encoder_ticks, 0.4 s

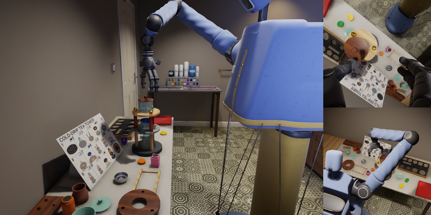R joints 133 31 -123 123 -63 25 58, 624 -122 455, 0 0 -100, -51 86 0, 118, tips 0 -71 177, 15 70 178, -15 70 178. Torso joints 778. Base. Camera 517 1047 661, 2 -96 -27, -100 -2 -1
3556,2396,651,3453,1333,2333,2706,118,0,-71,177,15,70,178,-15,70,178,778,0,0,2048

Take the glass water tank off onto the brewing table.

3520,2465,628,3435,1293,2286,2562,118,0,-71,177,15,69,178,-15,69,178,777,0,0,2048
